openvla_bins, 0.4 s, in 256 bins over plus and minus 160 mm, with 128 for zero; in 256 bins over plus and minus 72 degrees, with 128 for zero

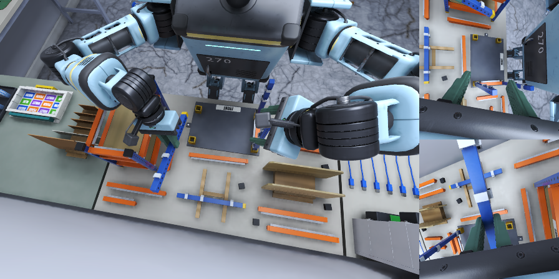R -114 11 581, 23 58 78, -94 -5 32, 17. L 124 -33 461, -31 -9 95, 36 -93 2, 64. Base. Camera 834, -5 -34 -94

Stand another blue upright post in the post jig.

142 62 104 102 100 83 0 76 139 100 171 128 85 148 128 128 128
